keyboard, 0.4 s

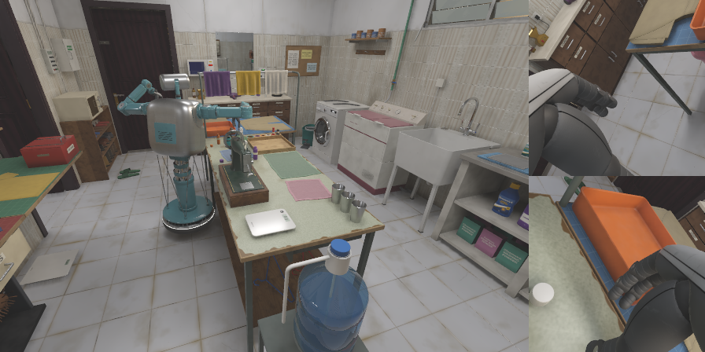R -250 638 2235, 1 100 0, -69 0 73, 49, tips 15 15 124, 21 79 125, 4 79 125. L -984 481 2374, 0 100 0, -27 0 -96, 96, tips 15 12 123, 21 -106 124, 4 -106 125. Base. Camera 1576, 0 46 89, 100 -1 0

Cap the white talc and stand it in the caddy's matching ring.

R> a61 f54 s14 q7
